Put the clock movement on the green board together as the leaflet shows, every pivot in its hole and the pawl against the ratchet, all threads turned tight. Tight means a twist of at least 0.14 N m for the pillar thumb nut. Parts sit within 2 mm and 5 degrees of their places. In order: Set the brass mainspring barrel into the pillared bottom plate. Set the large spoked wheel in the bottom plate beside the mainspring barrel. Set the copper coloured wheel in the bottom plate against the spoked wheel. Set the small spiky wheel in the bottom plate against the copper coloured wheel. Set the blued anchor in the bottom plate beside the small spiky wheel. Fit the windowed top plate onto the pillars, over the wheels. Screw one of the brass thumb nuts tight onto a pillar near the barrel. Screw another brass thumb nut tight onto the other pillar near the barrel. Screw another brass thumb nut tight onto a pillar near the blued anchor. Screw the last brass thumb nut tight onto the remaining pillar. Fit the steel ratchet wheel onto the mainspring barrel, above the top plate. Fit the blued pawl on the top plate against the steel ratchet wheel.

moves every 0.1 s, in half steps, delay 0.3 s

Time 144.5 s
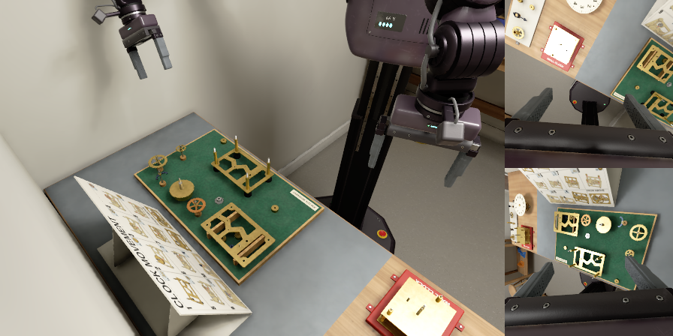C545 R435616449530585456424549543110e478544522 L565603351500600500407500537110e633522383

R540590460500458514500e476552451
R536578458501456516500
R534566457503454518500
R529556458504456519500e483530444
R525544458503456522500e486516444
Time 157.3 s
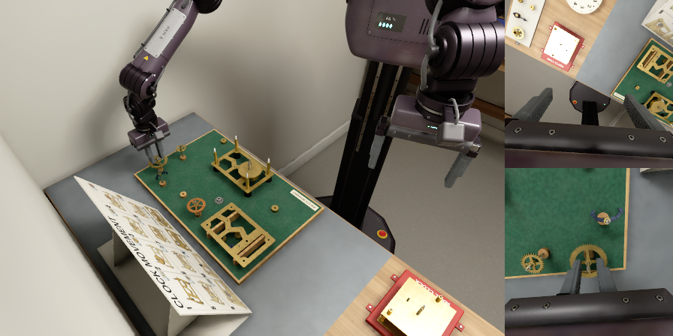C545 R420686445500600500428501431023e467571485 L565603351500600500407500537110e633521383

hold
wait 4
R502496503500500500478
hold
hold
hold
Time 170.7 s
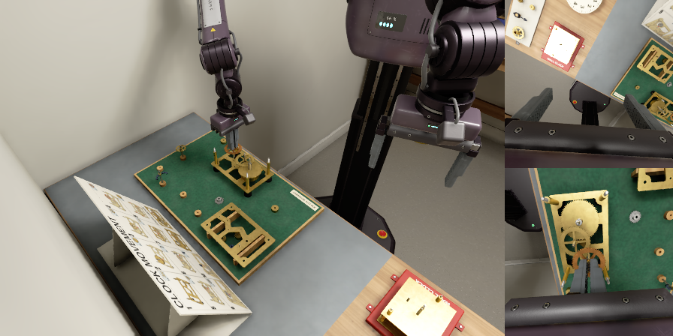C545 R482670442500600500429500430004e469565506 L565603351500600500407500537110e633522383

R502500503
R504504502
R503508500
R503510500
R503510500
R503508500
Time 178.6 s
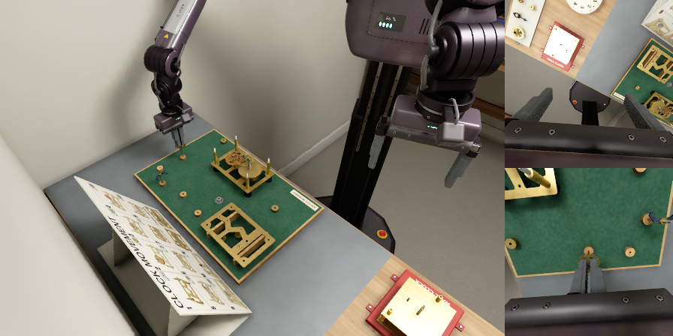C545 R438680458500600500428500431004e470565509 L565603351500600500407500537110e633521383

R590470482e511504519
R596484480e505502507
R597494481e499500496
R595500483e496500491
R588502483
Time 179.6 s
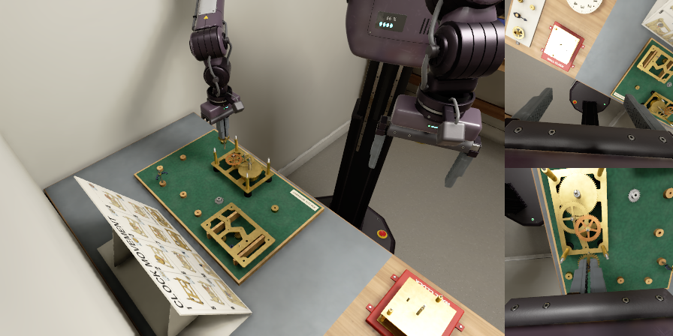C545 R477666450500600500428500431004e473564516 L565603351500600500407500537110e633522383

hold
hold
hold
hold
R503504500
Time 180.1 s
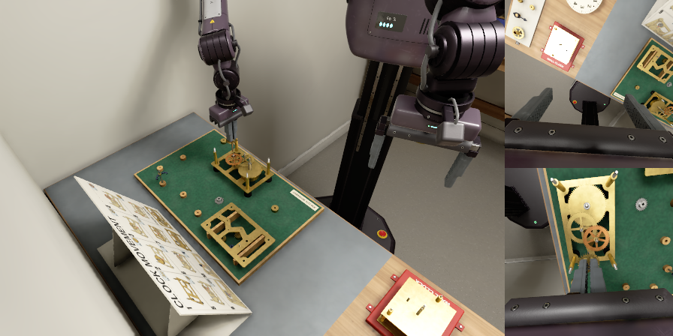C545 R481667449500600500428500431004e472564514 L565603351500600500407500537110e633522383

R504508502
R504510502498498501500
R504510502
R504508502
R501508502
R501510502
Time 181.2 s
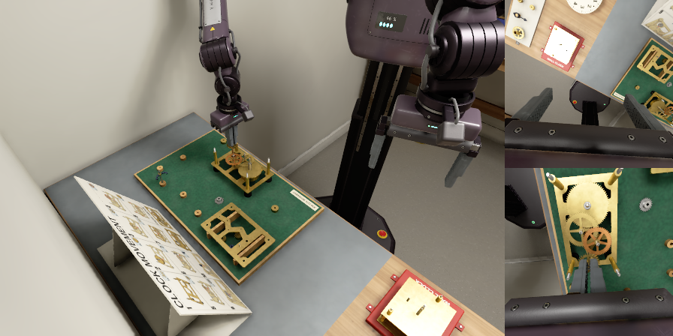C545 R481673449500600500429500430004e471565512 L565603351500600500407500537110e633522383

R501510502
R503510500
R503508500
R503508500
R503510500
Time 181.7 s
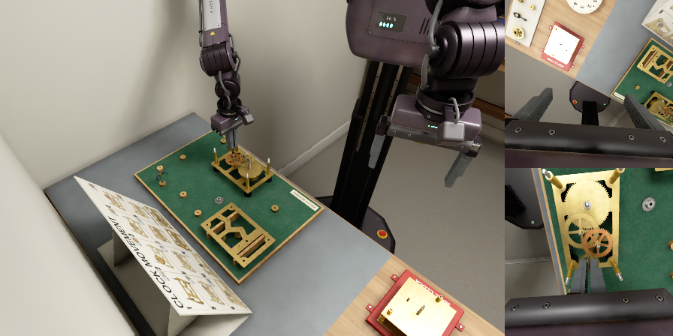C545 R481676449500600499429499430004e471565511 L565603351500600500407500537110e633522383

R501510502
R501508502
R503508500
R503508500
hold
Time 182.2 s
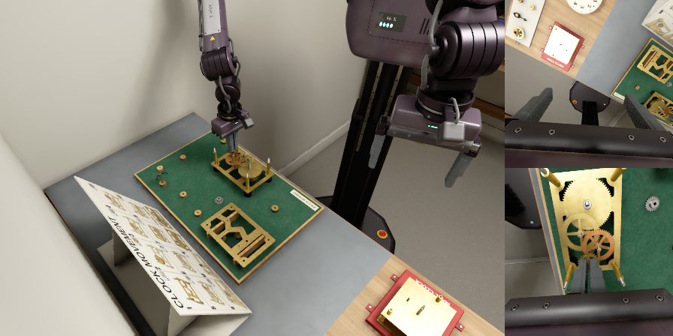C545 R481679449500600500429500430004e470565509 L565603351500600500407500537110e633522383

R503498500
hold
R501498502
hold
hold
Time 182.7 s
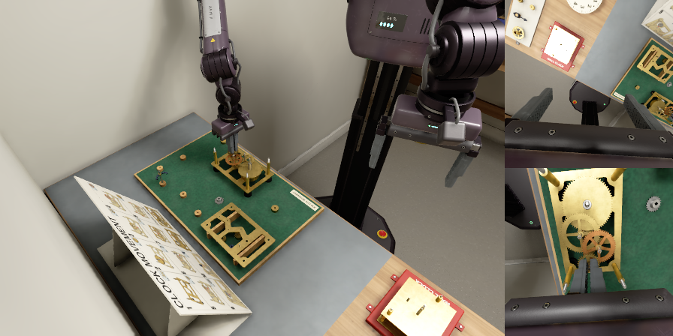C545 R481680449500600500428499430004e470566508 L565603351500600500407500537110e633522383

hold
R503498500500500500518
hold
hold
hold
hold
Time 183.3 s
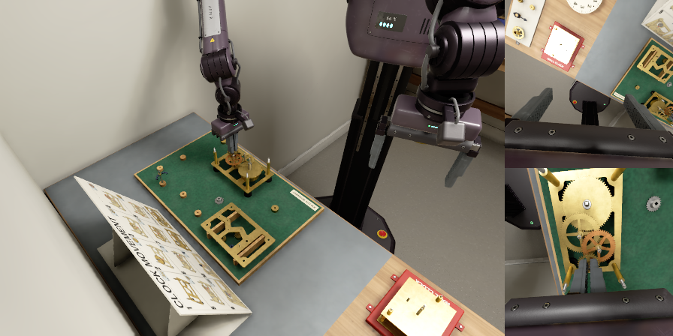C545 R481680449500600500429500430004e470566508 L565603351500600500407500537110e633522383

hold
R502488503500502500500
R502468503501506502500
R491452497501508502500
R470444489500508500500
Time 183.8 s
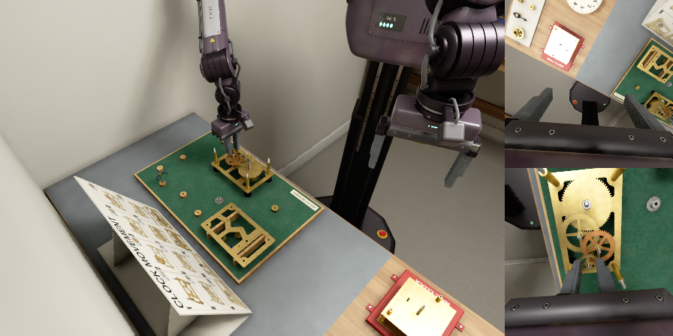C545 R481679449500600500428500430022e470566508 L565603351500600500407500537110e633522383

R447452481500508500500
R426474474500510500500
R413492470500510500500
R409498468500508500500
R411498467500508500500
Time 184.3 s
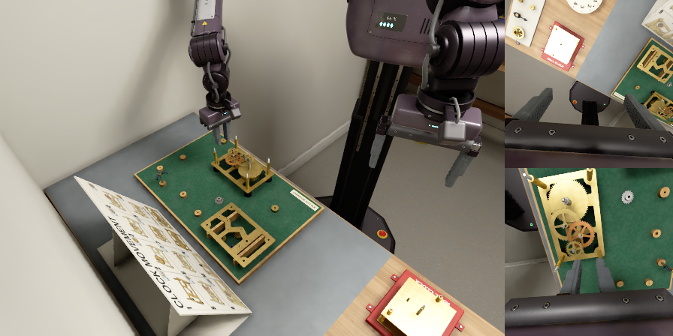C545 R472668445500600500423499436022e471564512 L566603351500600500407500537110e633521383

R414498467500508500500
R413502470500508503500
R413506470500508503500
R419514471500508500500e494506421
R428524474500508500500
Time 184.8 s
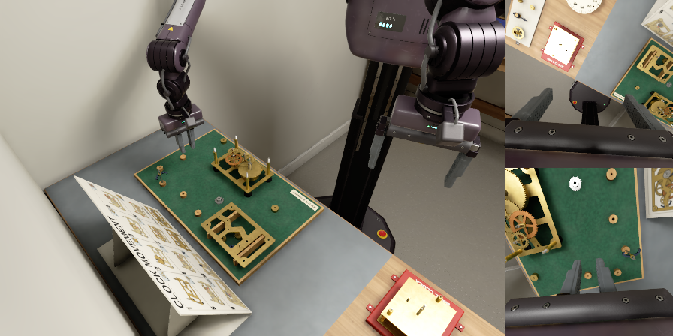C545 R446668436501600500418500443022e468565501 L565603351500600500407500537110e633521383

R445530480500510503500
R470534492500510503500
R490526500500508503500
R501510504
hold
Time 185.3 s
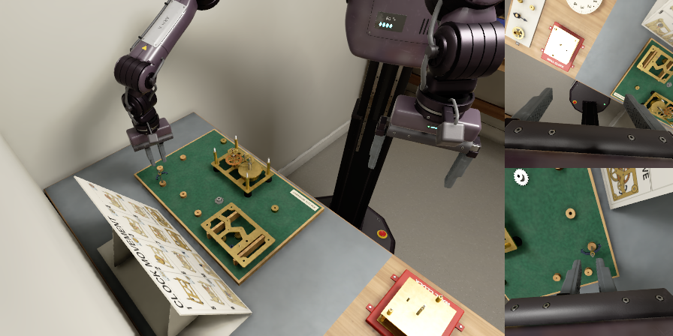C545 R428673429501600500414501449022e467568483 L565603351500600500407500537110e633521383

R504498502
hold
hold
hold
R504502502500498500500
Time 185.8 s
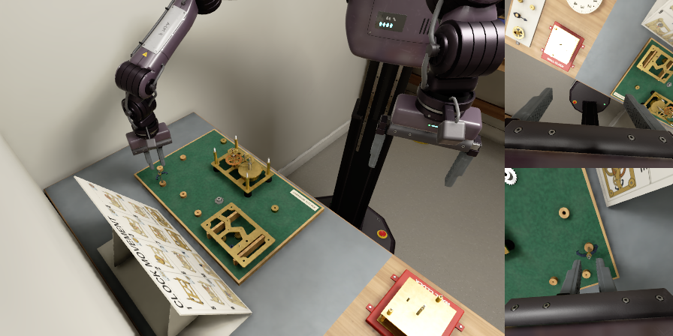C545 R426677429500600500412499452022e467570480 L565603351500600500407500537110e633521383

R504508499
R504518499
R504526499
R503522500500500500500
R504514502
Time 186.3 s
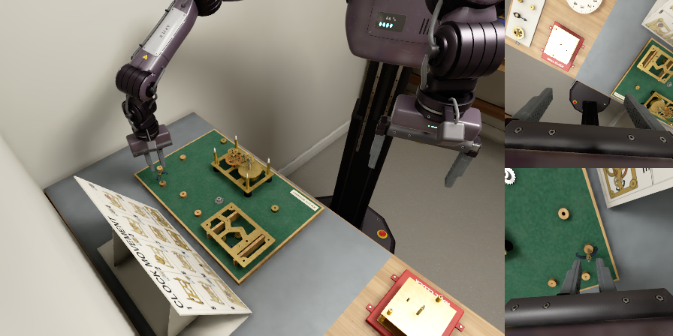C545 R426678429500600500413500451022e467571479 L565603351500600500407500537110e633521383

R504506502500500500500
R504500502
hold
hold
R504496502500500500478
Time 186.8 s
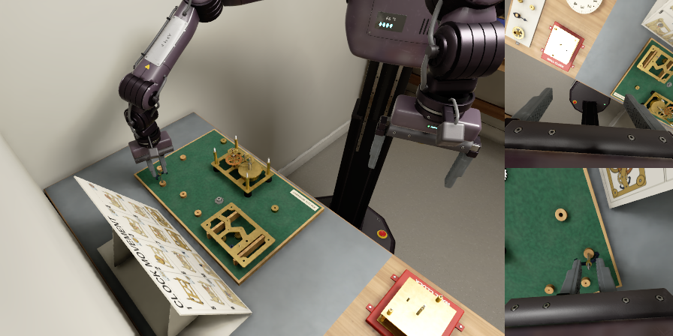C545 R426684428500600500413500451022e468573477 L565603351500600500407500537110e633521383

hold
hold
hold
hold
hold
R501494502
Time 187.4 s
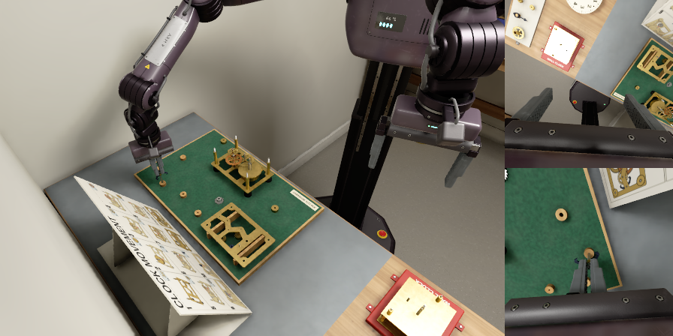C545 R426684428500600500413500451005e468573476 L565603351500600500407500537110e633521383

R501478502
R504458502
R507440503500496500500
R513428505500492500500
R529422514500492500500
R549424525500492500500
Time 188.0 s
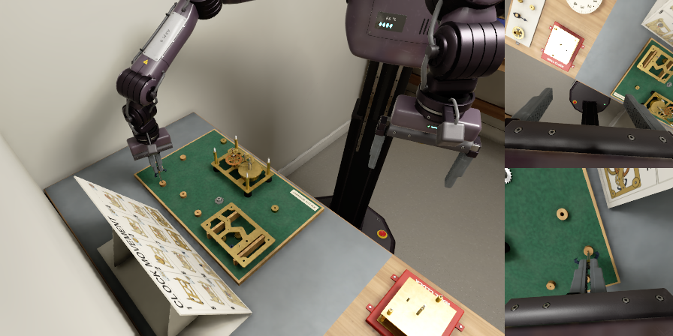C545 R426680428500600500413500451004e468571479 L565603351500600500407500537110e633521383

R564440533500492500500
R578458538500492500500
R585474541502492499500
R587486541502492499500
R589494540499490498500
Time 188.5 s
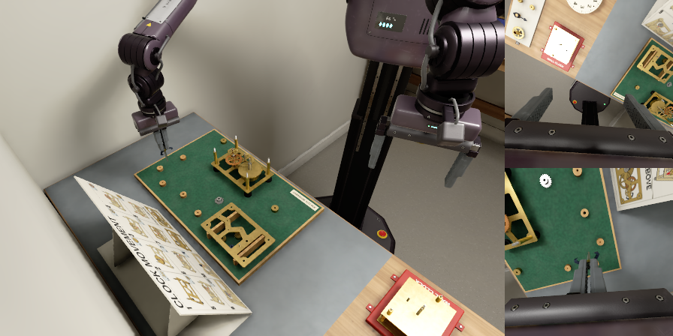C545 R435661433499600500417499444004e467564495 L565603351500600500407500537110e633521383

R590500542499490498500
R589506543500492500500
R586512543502492499500e517504535
R571526536502492499500e512506521
R552536525500492500500e504502509
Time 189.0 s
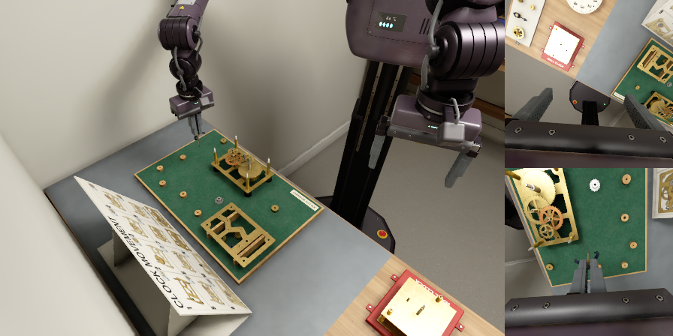C545 R459657444500600500422499437004e472564513 L565603351500600500407500537110e633521383

R529536514499492498500e499500496
R513530505499492498500e495500489
R503516500e495500489
Re497500492
R504498502
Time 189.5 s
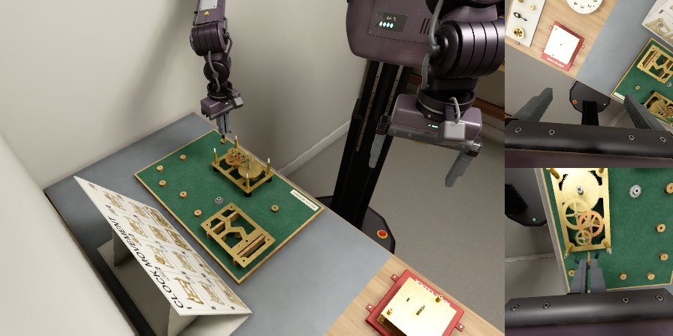C545 R475665452500600500427500432004e474564519 L565603351500600500407500537110e633522383

hold
hold
hold
hold
hold
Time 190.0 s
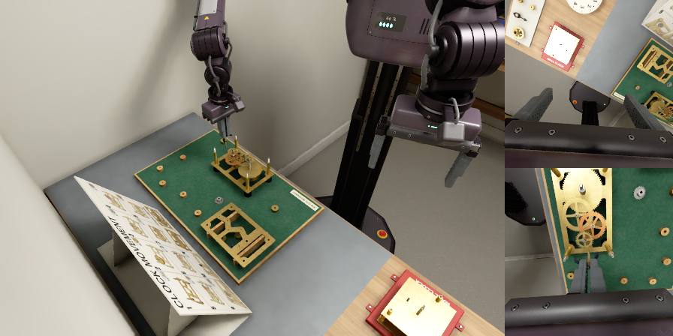C545 R476667452500600500428500430004e474564519 L565603351500600500407500537110e633522383

hold
R503502500501498502500
R503506500
R501510502
R501510502
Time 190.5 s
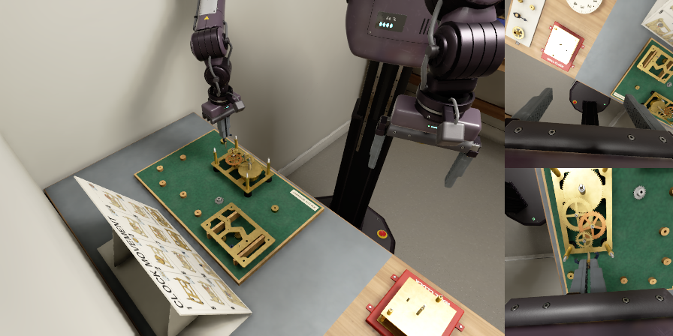C545 R476667452500600500428500430004e474564519 L565603351500600500407500537110e633522383

R503508500
R503508500
R501510502
R503510500
R503508500
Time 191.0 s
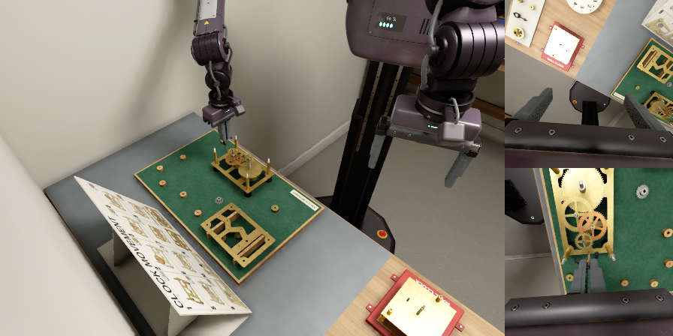C545 R476670452500600500429500430004e473564517 L565603351500600500407500537110e633522383

R501508502
R501508502
R504510502
R504510502
R503508500
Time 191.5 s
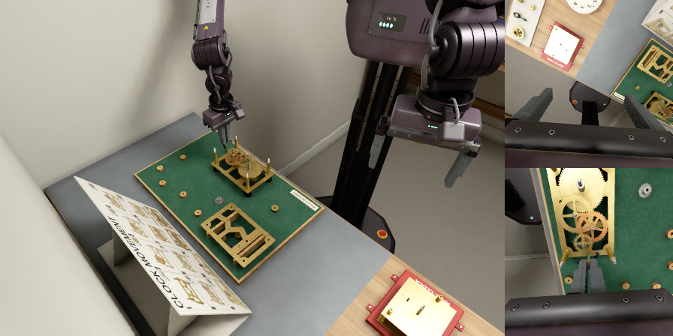C545 R475674452500600500429500430004e472564515 L565603351500600500407500537110e633522383

R503508500
R503510500
R501510502
R501508502
R503508500
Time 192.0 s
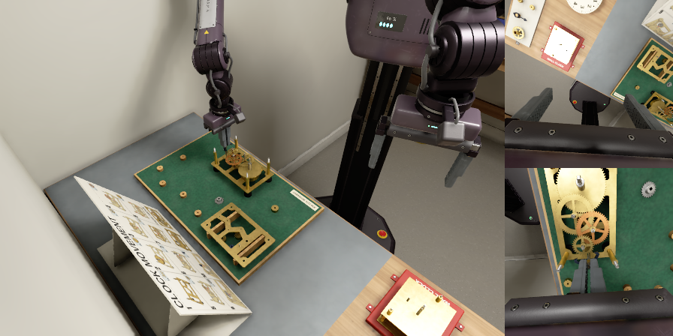C545 R475677452500600500429500430004e472565514 L565603351500600500407500537110e633522383

R504508502
R504508502
hold
R501498502
hold
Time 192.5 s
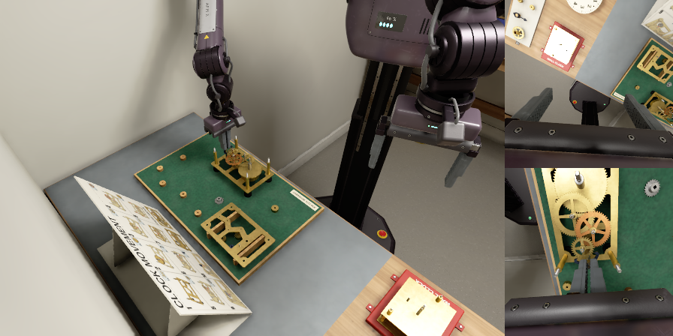C545 R475679452500600500429500430004e471565512 L565603351500600500407500537110e633522383

hold
hold
hold
hold
R503498500500500500518
hold
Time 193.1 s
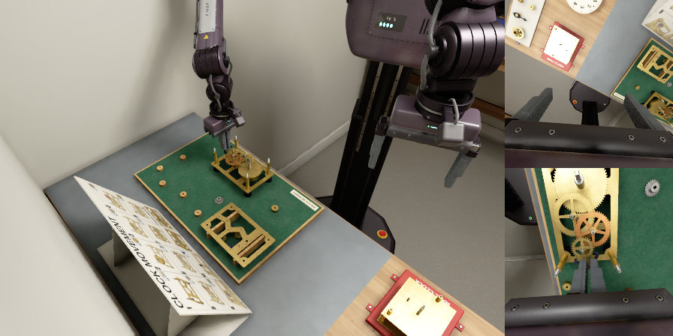C545 R475679452500600500429500430004e471565512 L565603351500600500407500537110e633522383

hold
hold
hold
hold
R504486502
R503464500
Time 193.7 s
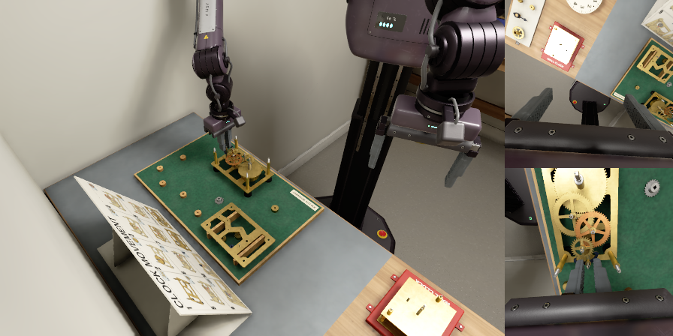C545 R475679452500600500429500430021e471565512 L565603351500600500407500537110e633522383

R506448484
R509444457
R514458429500492500500
R515480409501480502500
R518494400501472502500
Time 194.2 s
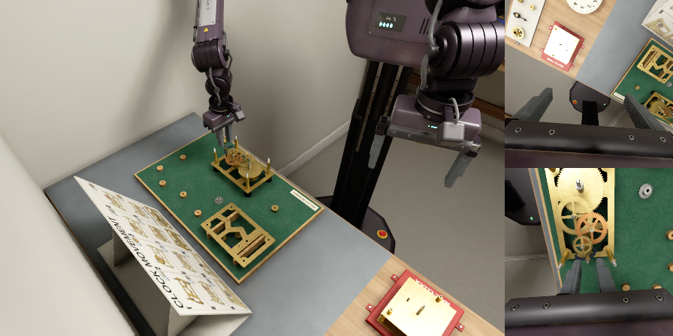C545 R476673451500600500429500430022e472564514 L565603351500600500407500537110e633522383

R518498397500470500500
R518498400500470500500e493498393
R520498403500468500500
R519500401498468501500
R518506400498470501500
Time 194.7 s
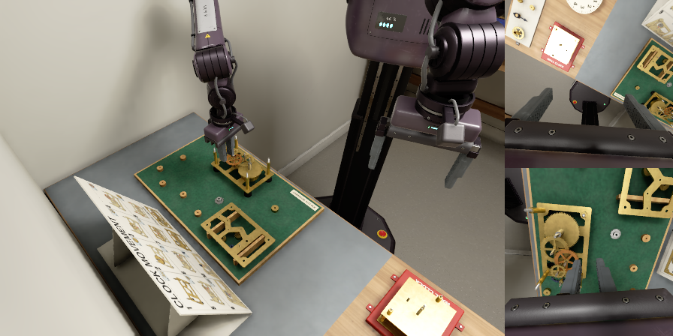C545 R479667429500600500441500419022e467566491 L565603350500600500407500537110e633522383

R516514401498470501500
R517524405500470500500
R515538416500470500500
R513550435498470501500
R509554460498470501500
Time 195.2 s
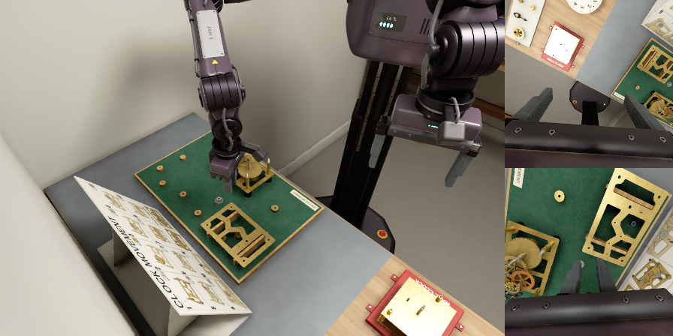C545 R484669397499600500471500404022e471567463 L565603351500600500407500537110e633521383

R504548485498470501500e527518462
R502530499498476501500
R501510502
hold
hold
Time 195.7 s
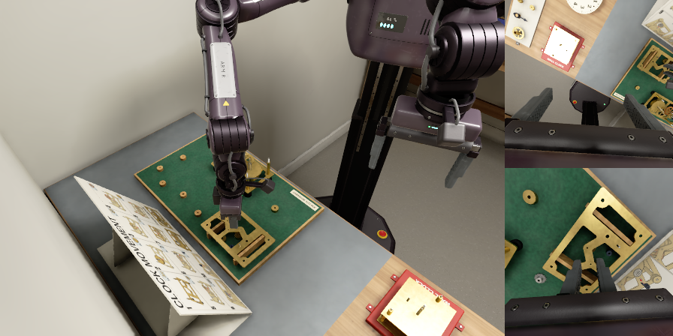C545 R486683382500600501500501400022e480573445 L565603351500600500407500537110e633521383

hold
R502506503499500498500
R502514503
R502526503
R503532500
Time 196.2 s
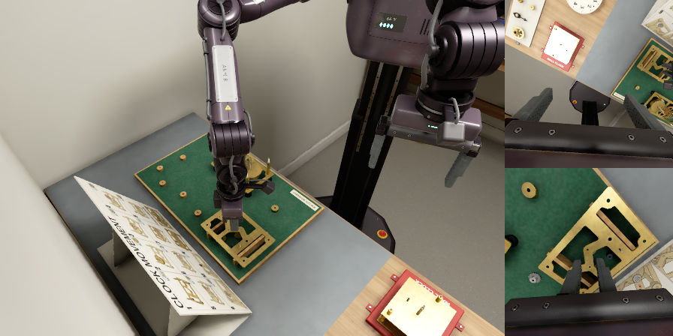C545 R486685382499600500505500400022e481574444 L565603351500600500407500537110e633521383

R503526500
R504516502
R502508503500500500500
hold
hold
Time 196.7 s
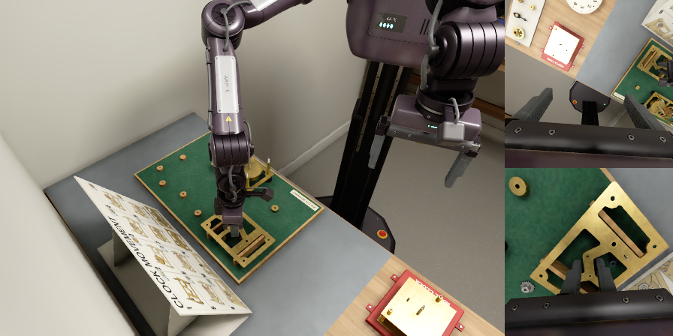C545 R486692382500600500505500400022e482578443 L565603351500600500407500537110e633521383

hold
R503496500500500500478
hold
hold
hold
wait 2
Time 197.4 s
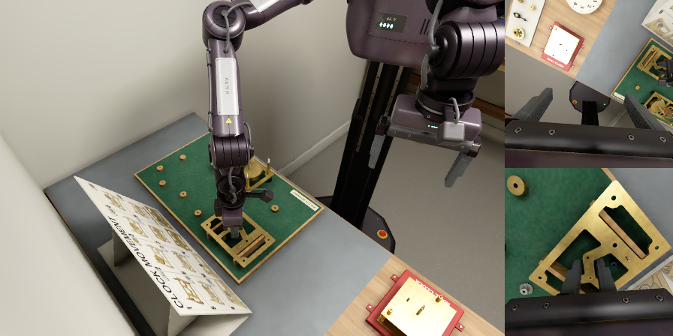C545 R486693382501600500505500400022e483579443 L565603351500600500407500537110e633521383

R502486503
R503466505
R503444515
R502428535
R504430558
R503444578
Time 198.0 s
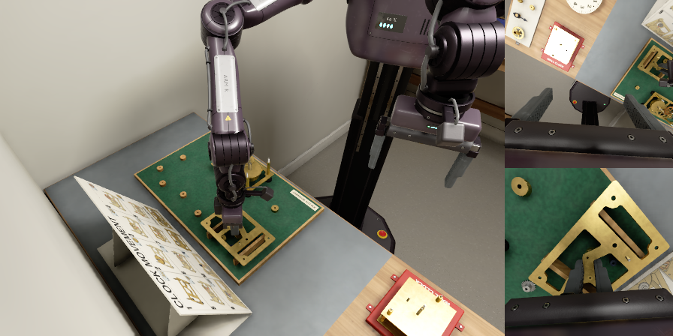C545 R486690382500600500505500400015e482577444 L565603351500600500407500537110e633521383

R504462590e467474572
R505474594e472478575
R504484597
R504488597
R504492597
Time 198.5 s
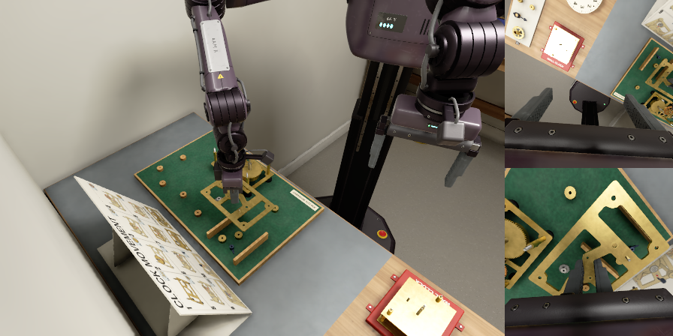C545 R486675396500600499505499400015e471567462 L565603351500600500407500537110e633521383

R504496600
R504498593
R504498580
R504498565501500502500e506494554
R503498547
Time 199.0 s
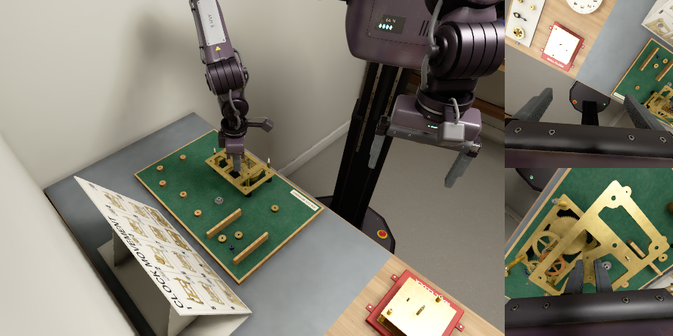C545 R487672426500600500505500400015e467566488 L565603351500600500407500537110e633522384

R503496525
R502496510
R502496503
hold
hold
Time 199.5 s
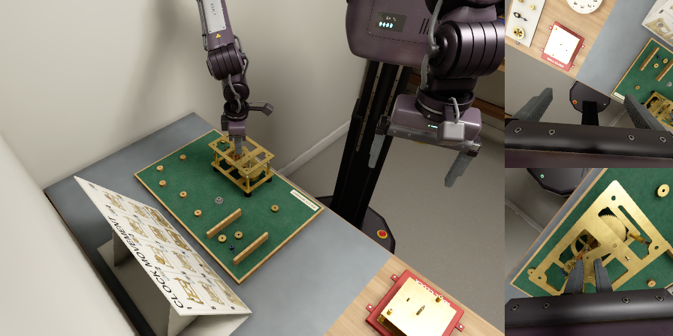C545 R487673441500600500505500400015e468565503 L565603351500600500407500537110e633522383

hold
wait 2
R503502500
R504506499
R506508501497500500500
R504508502
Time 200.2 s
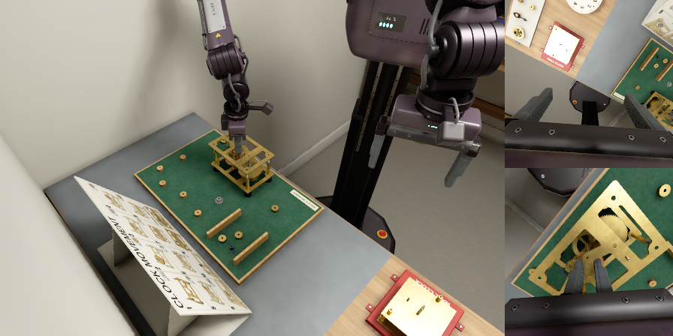C545 R487672442500600500505500400015e469565503 L565603351500600500407500537110e633522383

R502506503
R503506500
R503508500
R503508500
R503506500
